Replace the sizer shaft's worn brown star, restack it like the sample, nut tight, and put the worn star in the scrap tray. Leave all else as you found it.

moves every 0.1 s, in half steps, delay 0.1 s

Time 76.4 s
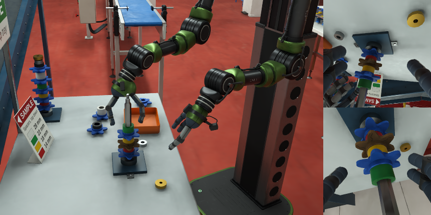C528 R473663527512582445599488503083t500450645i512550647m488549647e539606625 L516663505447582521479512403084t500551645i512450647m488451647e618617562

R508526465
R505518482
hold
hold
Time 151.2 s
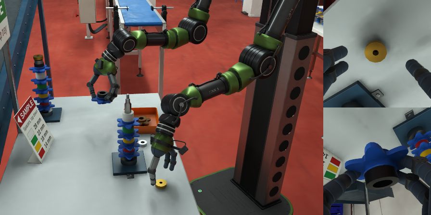C528 R447653560494582444595488472045t500469645i512535647m488527646e537610638 L505689488500600500448500415080t500549645i512452647m488452647e587609544

R540396443500480500500
R541398440498480501500
R546406434498480501500
R554420423499480498500
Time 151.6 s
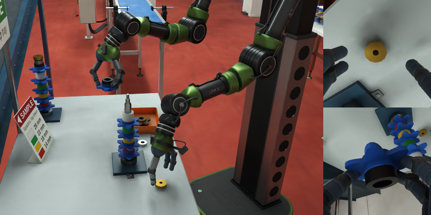C528 R454635549500583444598489483045t500469645i512535647m488527646e535607633 L505689488500600500448500415080t500549645i512452647m488452647e587609544

R560440414499480498500
R566464405499480498500
R564484409500482500500
R554496421500484500500
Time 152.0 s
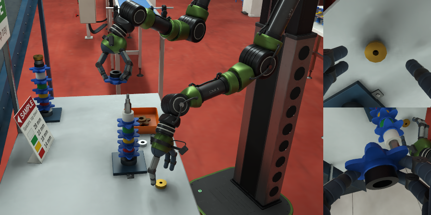C528 R464623534507582444599488495045t500469645i512535647m488527646e534604625 L505689488500600500448500415080t500549645i512452647m488452647e587609544

R544500438
R536502453
R525502470
R514500485
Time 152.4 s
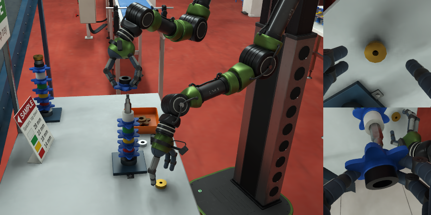C528 R473624521511582445599488502045t500469645i512535647m488527646e535601618 L505689488500600500448500415080t500549645i512452647m488452647e587609544

hold
hold
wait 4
R501500504
hold
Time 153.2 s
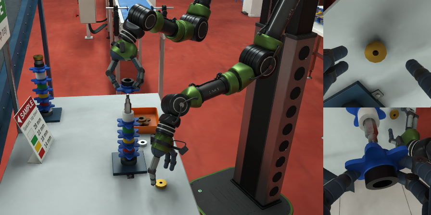C528 R474624519511582444599488502045t500469645i512535647m488527646e535601617 L505689488500600500448500415080t500549645i512452647m488452647e587609544

hold
hold
R501502502502498499500
R500508500
R500518500502498499500
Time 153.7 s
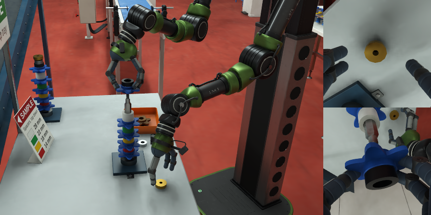C528 R474624519512583445599488503045t500469645i512535647m488527646e535601617 L505689488500600500448500415080t500549645i512452647m488452647e587609544

R501530502
R502538503
R502542503
R501542502
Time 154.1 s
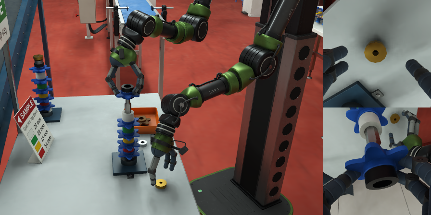C528 R474630519512583445599487503045t500469645i512535647m488527646e535601618 L505689488500600500448500415080t500549645i512452647m488452647e587609544

R501544502
R501544502
R501544504
R502538503
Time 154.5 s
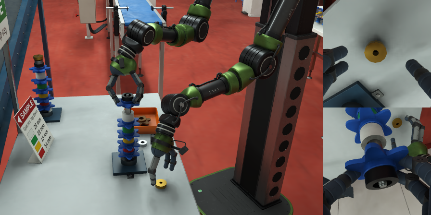C528 R474639519512583445599487503045t500469645i512535647m488527646e536602619 L505689488500600500448500415080t500549645i512452647m488452647e587609544

R502530503
R502518503
hold
hold
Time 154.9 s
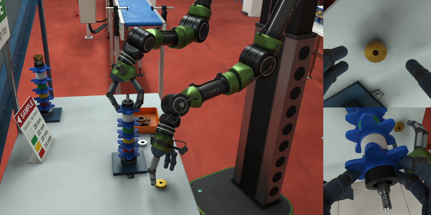C528 R474644519512583445599487503045t500469645i512535647m488527646e537603620 L505689488500600500448500415080t500549645i512452647m488452647e587609544

hold
Rt500511498i500485497m500494499
Rt500504499i500495499m500498499
Rt500499500i500501500m500501500
Rt500498500i500502500m500502500
Rt500497500i500503500m500503500
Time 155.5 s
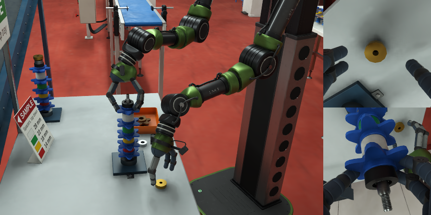C528 R474644519512583445599487503048t500467645i512537647m488528646e537603620 L505689488500600500448500415080t500549645i512452647m488452647e587609544

Rt500496500i500504500m500504500
Rt500487500i500512499m500515500
Rt500480501i500518500m500523501
Rt500482501m500521501
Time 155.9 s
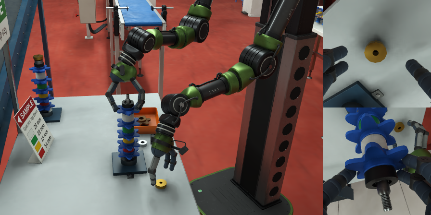C528 R474643519512583445599487503066t500459645i512545647m488537646e537603620 L505689488500600500448500415080t500549645i512452647m488452647e587609544

R501498502t500489500i500507500m500513500
hold
hold
R501496502
R500480503
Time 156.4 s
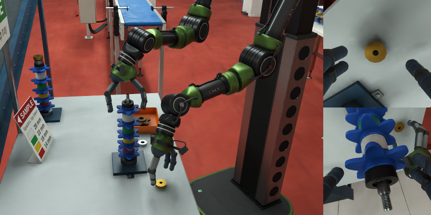C528 R474643519512583445599487503094t500444646i512555647m488554647e537603620 L505689488500600500448500415080t500549645i512452647m488452647e587609544

R500462507
R497454531
R492460559
R490474590
